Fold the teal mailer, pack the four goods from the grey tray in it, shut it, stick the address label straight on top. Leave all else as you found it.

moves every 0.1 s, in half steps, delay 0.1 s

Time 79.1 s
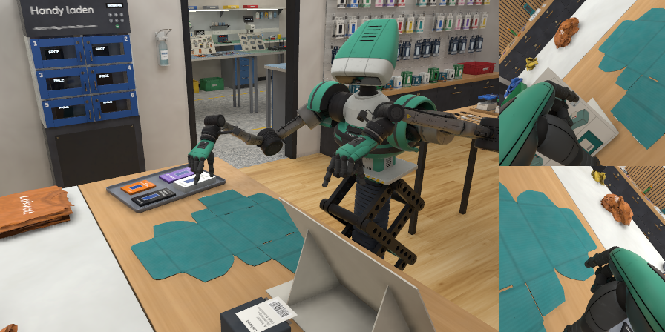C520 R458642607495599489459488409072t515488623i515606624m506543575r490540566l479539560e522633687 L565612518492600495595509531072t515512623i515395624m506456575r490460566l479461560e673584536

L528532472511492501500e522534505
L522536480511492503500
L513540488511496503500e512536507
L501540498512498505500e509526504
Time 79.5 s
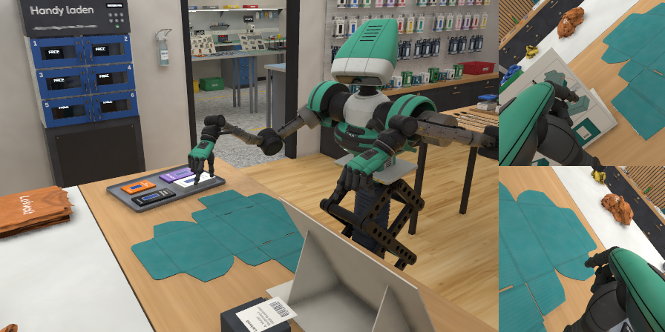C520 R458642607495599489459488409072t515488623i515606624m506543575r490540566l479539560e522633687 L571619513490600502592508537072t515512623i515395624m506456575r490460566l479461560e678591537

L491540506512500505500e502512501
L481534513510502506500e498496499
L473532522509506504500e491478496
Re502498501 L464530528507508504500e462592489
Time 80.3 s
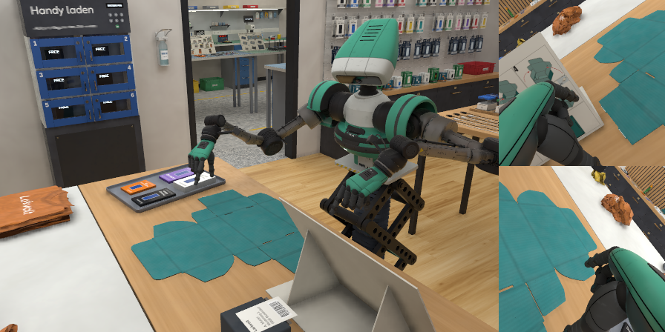C520 R458642607495599489460488409072t515488623i515606624m506543575r490540566l479539560e522633687 L567631515485598513592509538072t515512623i515395624m506456575r490460566l479461560e678601538

L375506607495532503500e389550469
L393496596490530503500e405522475
L426494573490522503500e431502483
L455494549490514503500e458494490
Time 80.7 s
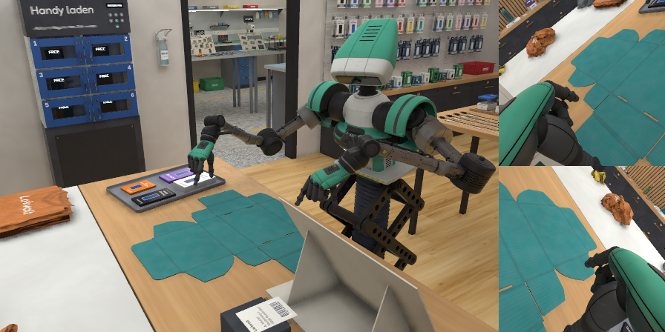C520 R458642607495599489459488409072t515488623i515606624m506543575r490540566l479539560e522633687 L545632534486598512598511518072t515512623i515395624m506456575r490460566l479461560e657611532

L461494547490514503500e454490491
L462492545490514501500e459488492
L465494542490512501500e461488494
L470494537490510501500e466490496
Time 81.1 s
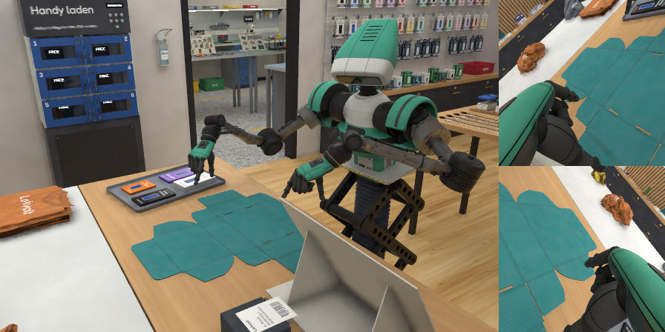C520 R458642607495599489459488409072t515488623i515606624m506543575r490540566l479539560e522633687 L538631543487599506599513508072t515512623i515395624m506456575r490460566l479461560e649609531

L475494531492508500500e472488497
L481492523492508500500e474484496
L487496520494506500500e481486497
L489496515496504499500e485492498
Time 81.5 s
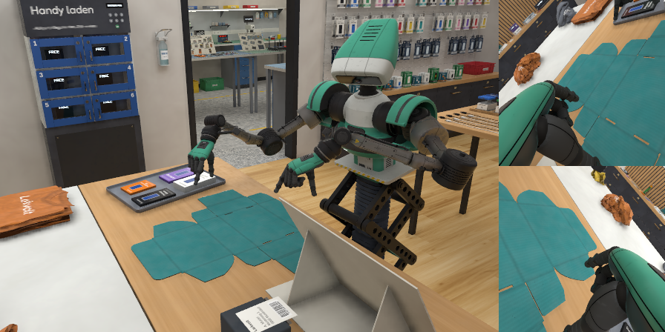C520 R458642607495599489459488409072t515488623i515606624m506543575r490540566l479539560e522633687 L534630548487599502599513502072t515512623i515395624m506456575r490460566l479461560e645607530

L492496510496504499500e489492499
L497498505
hold
hold
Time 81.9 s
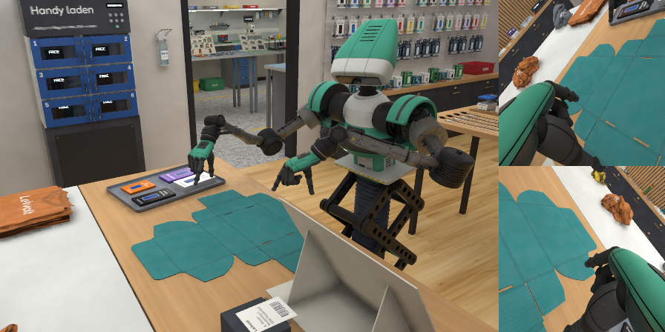C520 R458642607495599489459488409072t515488623i515606624m506543575r490540566l479539560e522633687 L533630549488599500599512499072t515512623i515395624m506456575r490460566l479461560e642606530

hold
R490506494t500511502i499495502 L483506482t500495501i500509501
R479512489t500516502i499490502 L467514459t500490501i500515501
R470518481t501515498i500489501 L449524441t500488501i500515496
R468522479t500511493i500488497 L443528432t500489499i500513489
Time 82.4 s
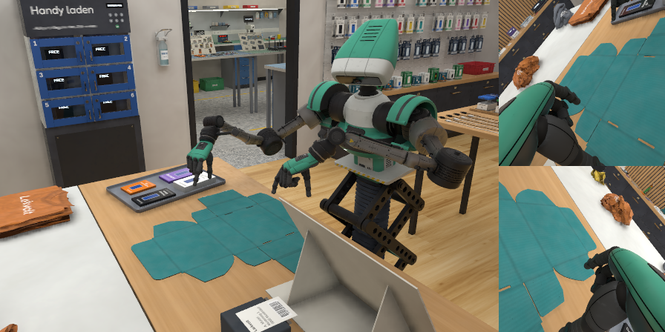C520 R456643606495599489459488409060t515497624i515600625m506543575r490540566l479539560e521632686 L530631546488599500599512499061t515507624i515404625m506456575r490460566l479461560e640607530

R470528481501500502500t500509488i500489492 L440528429t500489493i500506492
R476536486t500503495i500493492 L440528429t500490489i500503493
R483542490t500503494i500496492 L441532431t501488497i501506500m500500499r500500499l500500499
R488546495t500503497i500500501 L443540432t500501501i500501497r501500500
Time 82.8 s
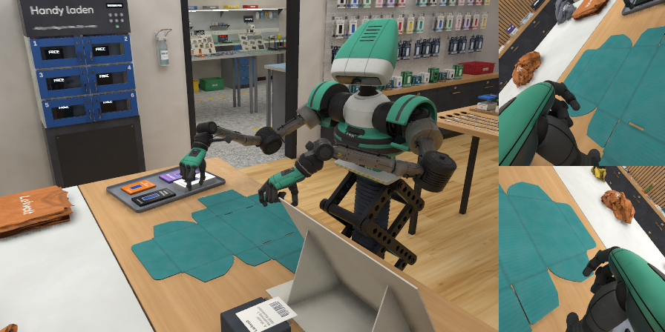C520 R450649602495599489460488409039t515510615i515584619m506543575r490540566l479539560e521630681 L518637532488599500599512499039t516491618i515417615m506456575r490460566l479461560e630609532

R493548496t500507496i500496502m500500498r500500499l500501498 L448550437t500500496i500499498
R497548497t500500499i500498497m500500499r499500500l500501499 L452560444t500495496i500504499r500500499
R499546498r500500501 L464574458t500485495i501513499m500500497r500500497l500499498
R500546500m500500501r500500501l500500501 L476586473t499501499i500500499m500500501r499500500l500500501e470522520
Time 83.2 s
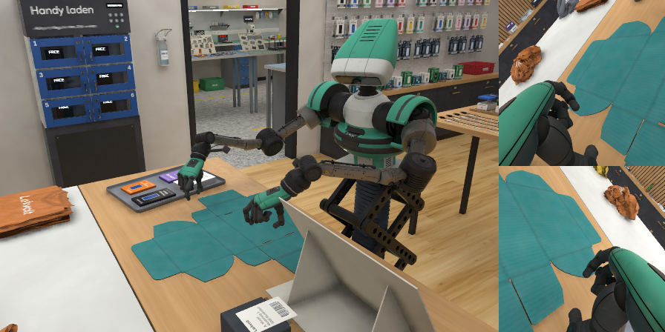C520 R448659601495599489460488409033t515514612i515581615m506544573r490540566l479539559e522632680 L506648518489599500599511499031t516485614i516422613m506456574r490460565l479461559e615613537

R500548500 L490594486t499506498i499493500m500500501r500500502l500500501e486528516
R502546499 L497592495r500500502e491530515
R502536499i500500499 L500578500
R502524499 L499552502
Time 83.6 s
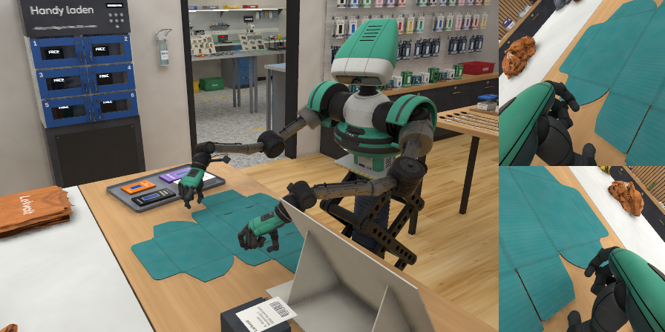C520 R449669601495599489459488409036t515512612i515581613m506543574r490540566l478539560e524634680 L504667516488599500599512499035t515487612i515418613m506456574r490460566l478461559e613618541

L501524502
R501504502
hold
L500498500
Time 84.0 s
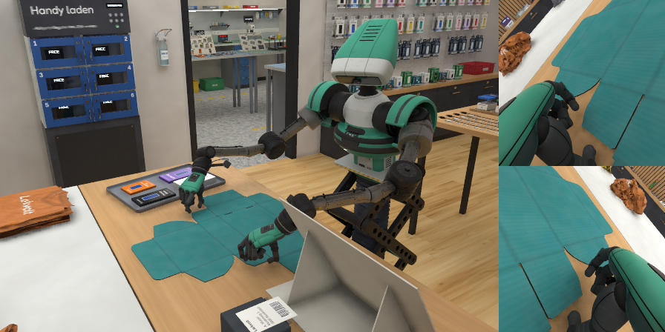C520 R449671601495599489459488409035t515512612i515581612m506544574r490540566l478539560e524635680 L504672516488599500599512499036t515488612i515418613m506456574r490460566l478461559e613620541

R500498500
R500500500 L498502501
R500504500 L496506501502498499500
R500508500 L497508503
R501508498 L497506503
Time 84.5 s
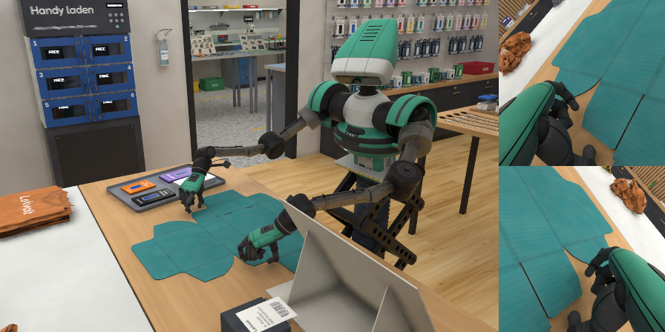C520 R449672601495599489459488409035t515512612i515581612m506544574r490540566l478539560e524635680 L503673516488599500599512500036t515488612i515418613m506456574r490460566l478461559e612620542

R503506495 L497506505
R505504495 L495504505
R507504494 L496506507
R506506490 L494506510t501500500
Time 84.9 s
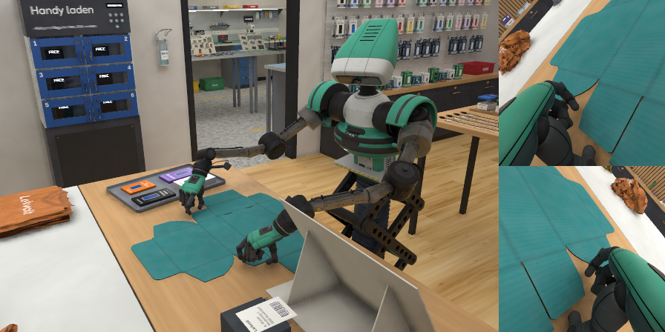C520 R449673600495599489459488409035t515512612i515581612m506544574r490540566l478539560e525635679 L503673517488599500599512500036t514488612i515418613m506456574r490460566l478461559e611620542

R507504488 L493504512
R507504488 L491504513t502500500
R506504490 L492504508
R504506493499500498500 L494504508t503500500
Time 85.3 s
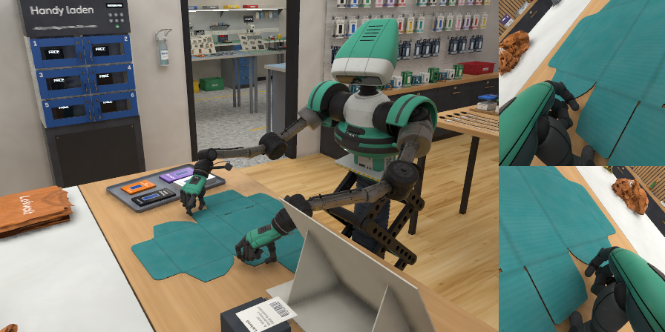C520 R450673599495599489459488409036t512512612i515581612m506544574r490540566l478539560e525635679 L502673519488599500599512500036t512489612i515418613m506456574r490460566l478461559e610620543

Rt505500500 Lt505500500
Lt506499500
Rt506500500 Lt507499500
Rt507501500 L495504505501500502500
Rt508501500 Lt508499500
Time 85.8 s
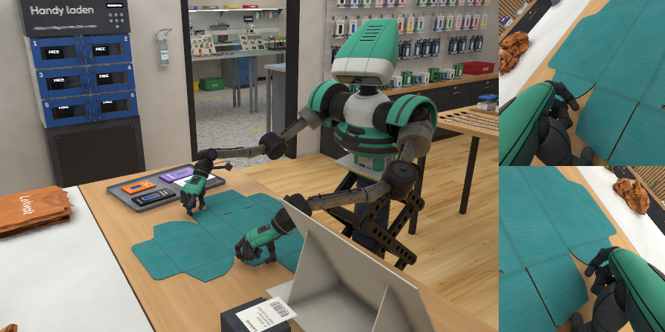C520 R450673598495599489460488409036t512511611i515581612m506544574r490540566l478539560e525635678 L502673519488599500599512500036t512489612i515418613m506456574r490460566l478461559e610620543

hold
R504502493t508501500 L494504508t508498500
R506500490t509501500 L494500510502500501500t508498500
R506496490 L494496510t509498500
R506490492t510502500 L494490510
R508482492 L493482512t510497499
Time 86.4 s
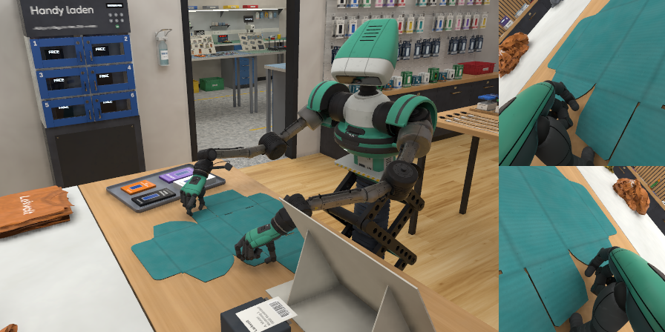C520 R450673598495599490460489409037t512510612i515581612m506544574r490540566l478539560e525635678 L502673519488599500599512499037t513489612i515418613m506456574r490460566l478461559e611620542

R508472490t510503499 L493472514
R509466487t511504499 L490464517t510496498
R512462482 L489462520t511496498
R513464480t511505498 L485462522
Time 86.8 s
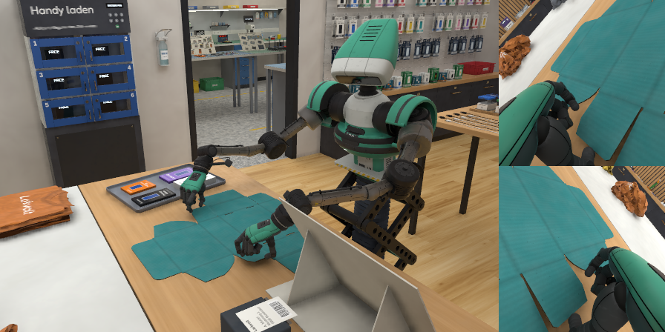C520 R451667598495599489460488409038t513510613i515581612m506544574r490540566l478539560e524634678 L501668519488599500599512499037t513489612i515418613m506456574r490460566l478461559e611618541

R515466478498502499500t512505498 L484466525
R518472473t512505498 L482470527t511496498
R517476471 L481476530t511496499
R519482470 L479480530
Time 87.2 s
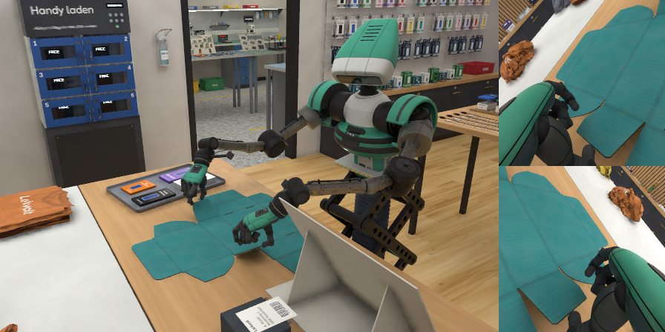C520 R452660596495599489460488409036t515512611i515581612m506544574r490540566l478539560e523632677 L500661522488599500599512499035t515487611i515418613m506456574r490460566l478461559e610616541

R514486474498502501500 L481486523501498504500t508499501
R500490492492502502500 L494490502500498508500t506500501
R482496517485502506500t505501501 L508496475500500516500t504501502
R466520544480502509500t501500502 L525518452500500523500t503502502
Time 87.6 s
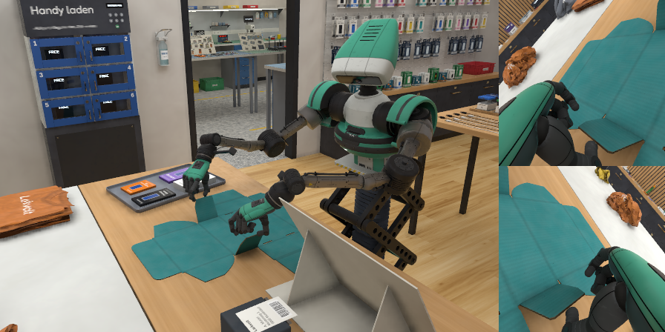C520 R454655592495599487460486409033t522514610i515581612m506544574r490540566l478539560e523632676 L497656525486599500599514500033t521485610i515418613m506456574r490460566l478461559e610615541

R463536555478500510500t495498502 L537536443500498525500t495502501
R476534543485500506500t492497501 L531534459500498516500t492501501
R490514519t493498500
Lt496501500
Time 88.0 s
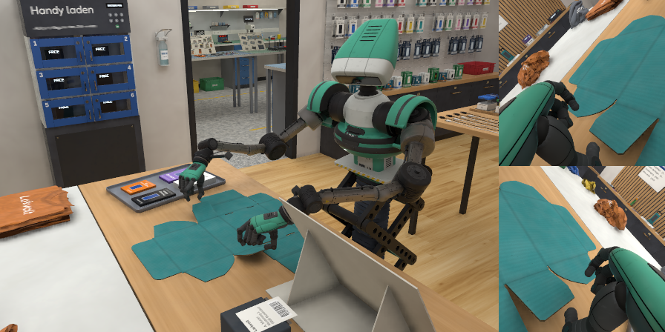C520 R448661600489596475460473412035t519513612i515581612m506544574r490540566l478539560e525637684 L502661516472596500596528500035t519488612i515418613m506456574r490460566l478461559e619621539

R498500501 L500502500
hold
hold
R503532497 L497532503
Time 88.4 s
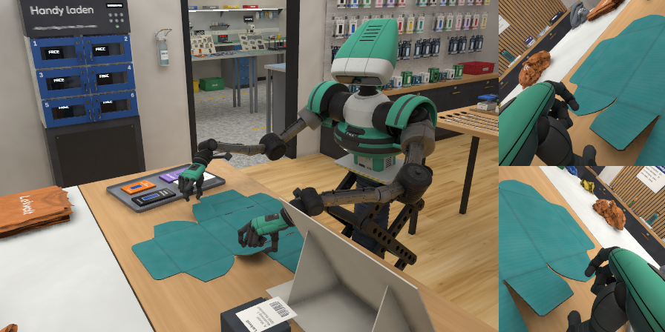C520 R447661600489596474460472412036t516512612i515581612m506544574r490540566l478539560e525638684 L502661516472596500596528500036t515488612i515418613m506456574r490460566l478461559e619621539

R504560493 L492560508e487516512
R516558475 L482558525
R526520458 L471522541
R528486458 L474486542
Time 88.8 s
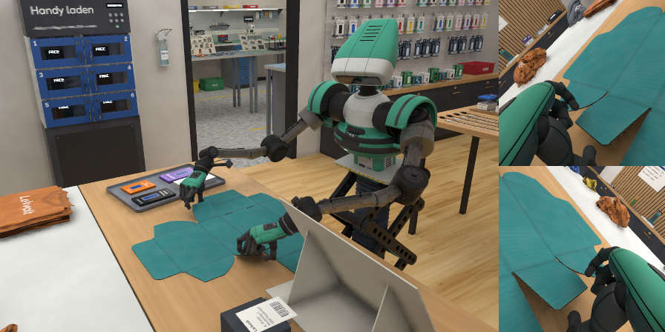C520 R449669598489596475460472412036t515512612i515581612m506544574r490540566l478539560e527640683 L501670518472596500596528500036t515488612i515418613m506456574r490460566l478461559e617623541

R521462470 L482462534
R519446470 L483448531
R525444462t500501500 L477444537t500499500i500501499
R532452455498500501500t500504499i500496499m500500499r500500499l501500499 L470450545501500502500t501496500i501503500r500500499
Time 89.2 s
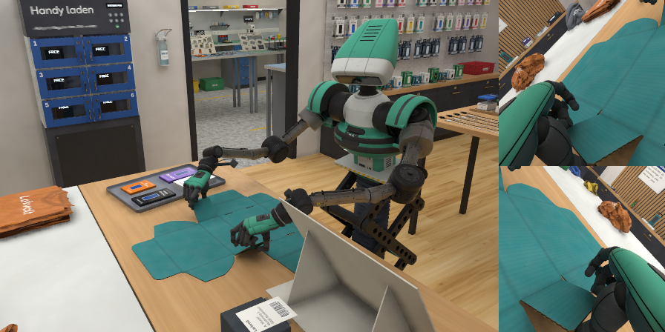C520 R454662590489596475460472412036t515512611i515581612m506544574r490540566l478539560e527639678 L495663526471596500596529500036t515489612i515418613m506456574r490460566l478461559e614621541

R536464449497500503500t501508499i501493499m500500497r500500497l501500497 L469462554501500504500t501492499i501507499m500500497r500500498l500500498
R540484446495500503500t502513498i502488498 L468484560501500504500t502487498i502512498r500500497l501500497
R540498446t502513498i502489498m500500497r500500497l500500497e510506483 L468500558499500504500t501487497i501512497m500500497r500500497
R537518451496500501500t502516496i502486495m500500497r500500497l500500498e508504490 L469516554500500506500t502484495i502514495m500500497r500500497l501499497e479508516
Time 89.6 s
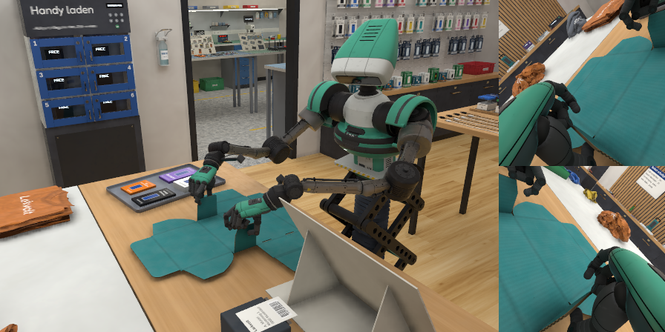C520 R460656581488595473461470413025t515518611i516574611m506544572r490540564l479539557e529639675 L490657535470595501595530500026t515482611i516426612m506456572r490460564l479461558e611621542

R532528457494500502500t501494496i499507497m500500503r500500502l500500502e504502499 L473528548t501505496i499494497m500500503r500500502l500500502
R526538464494500502500t500488498r500501503e506506500 L477536539500500506500t501512497r500500502l500500502
R522542472494500502500t500485498r500501503e504506501 L481542532t501515498i499489500
R517546477t500491499r500500502l500500502e502506501 L486548524t501509499r500500502l500500502
